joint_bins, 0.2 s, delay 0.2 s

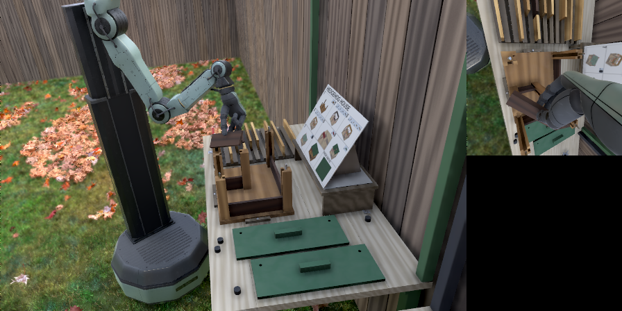R joints -43 16 111 -18 -113 -70, 488 242 258, 41 -63 -66, 6 74 -67, 6, tips 19 43 149, 32 67 150, 9 69 150, -13 51 67. Torso joints 750. Base. Camera 1602 -486 897, -72 48 -49, 60 80 -9

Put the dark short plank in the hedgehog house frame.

140 128 135 151 128 148 0 128 128 128 128 128 128 128 128 128 128 128 128 128 128 128 128
